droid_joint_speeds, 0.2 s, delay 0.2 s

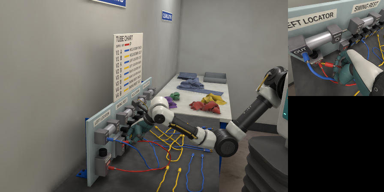R joints 32 1 88 -13 -89 79, 600 -270 999, 37 38 -85, 33 -91 -26, 0, tips 19 40 106, 22 56 107, 6 45 63, -10 43 56, -22 42 51. Torso joints 425. Base. Camera 633 764 1510, -8 -96 -26, -100 7 3

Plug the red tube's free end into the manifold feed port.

[-0.02, 0.16, 0.02, 0.02, -0.09, 0.29, 1.00, 0.000, 0.000, 0.000, 0.000, 0.000, 0.000, 0.000, 0.000, 0.000, 0.000, 0.000, 0.000, 0.000, 0.000, 0.000, 0.000, 0.000, 0.000, 0.00]
